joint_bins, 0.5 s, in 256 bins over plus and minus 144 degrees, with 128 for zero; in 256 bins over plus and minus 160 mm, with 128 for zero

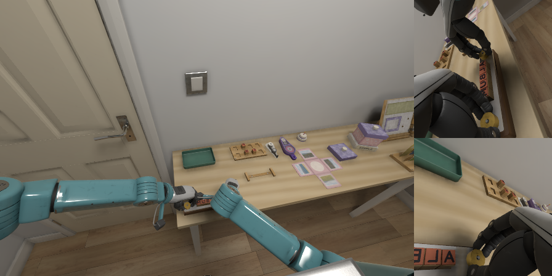R joints 8 13 -40 106 -23 -92 75, 390 -156 44, 0 0 -100, 80 -60 0, 21, tips 14 30 124, 24 66 125, 7 66 125. L joints 70 24 -113 92 49 -25 23, 390 8 44, 0 0 -100, -36 93 0, 21, tips 15 -29 124, 23 -65 125, 6 -66 125. Torso joints 428. Base. Head -11 44. Camera 114 -16 668, 70 -14 -70, -20 -98 0

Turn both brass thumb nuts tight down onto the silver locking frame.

132 147 122 133 153 154 101 73 128 125 128 128 131 128 128 131 128 109 125 147 134 96 93 169 80 128 133 128 128 124 128 128 124 128 128 128 128 128 128 128
